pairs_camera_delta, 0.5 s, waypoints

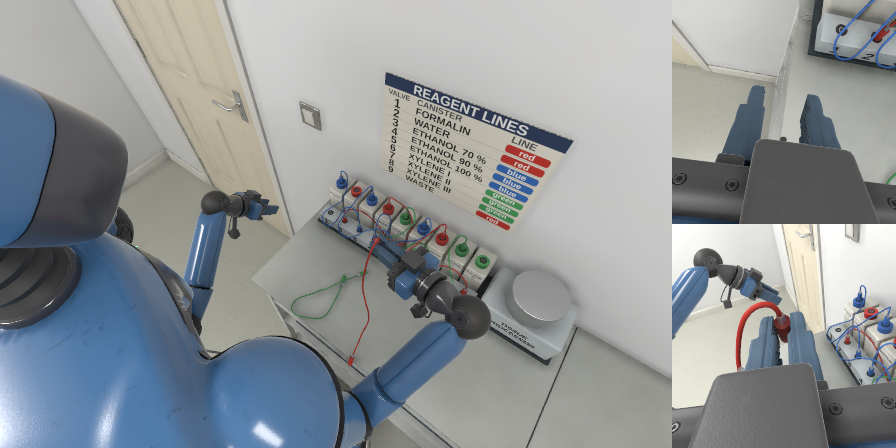R 92 45 725, -61 -52 60, 78 -53 34, 12. L -215 -56 1103, 46 -2 89, 78 48 -40, 33. Base. Camera 1065, -6 -57 -82

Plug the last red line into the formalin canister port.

R: position x=-11 y=-22 z=+116 rotation rx=-12.2 ry=+11.7 rz=+10.6 grip=-12 | L: position x=+0 y=+0 z=+0 | base forward=+0 left=+0 turn_left=+0.0
